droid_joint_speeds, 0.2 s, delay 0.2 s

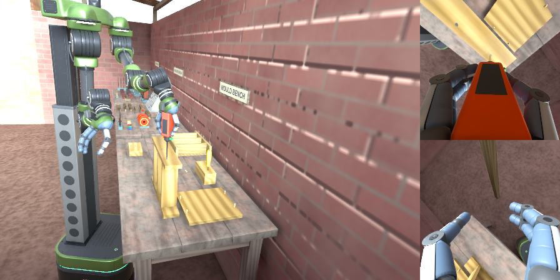R joints 55 -12 138 0 -69 135, 262 -589 358, -14 -59 -80, -92 37 -11, 70, tips 0 -44 146, 12 42 147, -12 43 147. L joints -57 59 46 -18 -69 -151, 507 -392 396, -1 -1 -100, 87 -50 0, 35, tips 0 27 144, 12 -26 145, -12 -25 146. Torso joints 749. Base. Camera 723 -1503 745, -2 95 -31, 100 5 8

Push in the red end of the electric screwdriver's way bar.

[0.00, 0.00, 0.00, 0.00, 0.00, 0.00, 0.45, 0.000, 0.000, 0.000, 0.000, 0.000, 0.000, 0.000, 0.000, 0.000, 0.00, 0.02, -0.05, -0.01, 0.03, 0.01, 0.84, 0.000, 0.000, 0.000, 0.000, 0.000, 0.000, 0.000, 0.000, 0.000, 0.000, 0.000, 0.000, 0.00]
